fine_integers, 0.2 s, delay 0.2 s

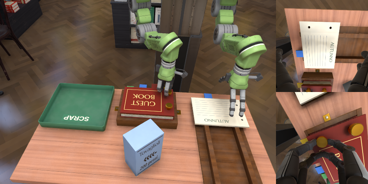R 369 -71 936, 1 0 -100, 95 -30 1, 22, tips 19 -19 146, 18 20 147, -18 6 142, -18 -3 141. L 436 204 978, 0 0 -100, 100 4 0, 126, tips 18 100 127, 18 -102 129, -18 -102 129, -18 102 129. Base. Camera 1090 -114 1609, -71 -9 -69, -12 99 0
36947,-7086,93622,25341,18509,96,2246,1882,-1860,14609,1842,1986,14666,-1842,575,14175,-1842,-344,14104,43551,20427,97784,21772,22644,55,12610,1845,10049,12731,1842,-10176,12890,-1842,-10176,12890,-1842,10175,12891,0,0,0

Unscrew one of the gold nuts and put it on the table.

38286,-6970,93565,17002,26427,104,748,1866,1755,12463,1842,-3000,11197,-1842,-2822,11673,-1842,2943,11606,43565,20427,97769,21779,22651,38,12610,1845,10183,12651,1842,-10265,12810,-1842,-10264,12810,-1842,10264,12810,17,-4,-1
